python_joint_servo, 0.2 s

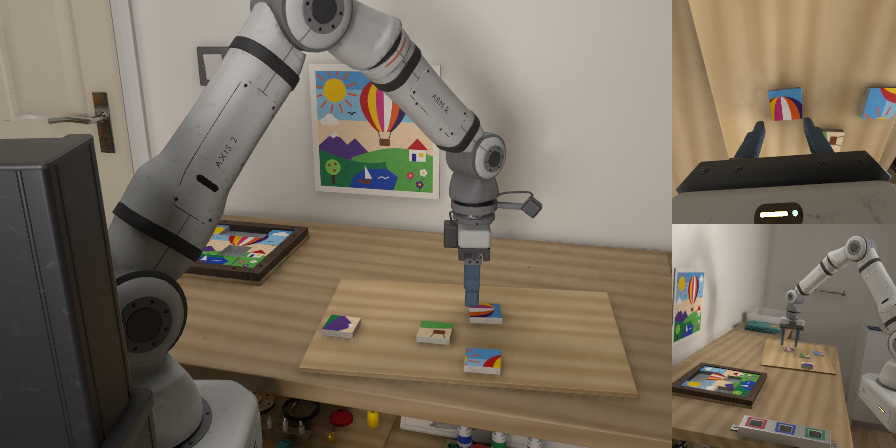R joints 51 34 100 0 46 42, 407 -424 53, 0 1 -100, -100 6 0, 55. Torso joints 428. Base. Camera -669 -313 561, 94 9 -34, 8 -100 -4
arm.servo_j([0.888, 0.600, 1.742, 0.009, 0.805, 0.734])
arm.gripper.move(0.055)
torso.move(0.428)
base.move(0.000, 0.000, 0.000)

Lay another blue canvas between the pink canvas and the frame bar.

arm.servo_j([0.918, 0.627, 1.702, 0.003, 0.816, 0.698])
